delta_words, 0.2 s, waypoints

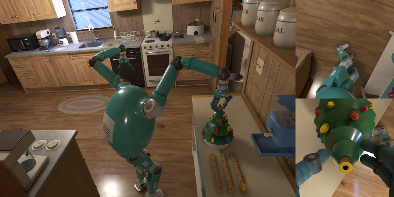R 370 721 966, 0 100 0, -93 0 -38, 41, tips 0 -30 145, 12 29 146, -12 29 146. L -302 731 1722, 0 100 0, 99 0 11, 126, tips 0 75 145, 12 -74 147, -12 -74 147. Base. Camera 1000, -6 53 85, 99 12 0

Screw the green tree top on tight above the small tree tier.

R away 1 ccw 26t500501500i500500500m500500500 L up 1 tipaway 0 B500500500
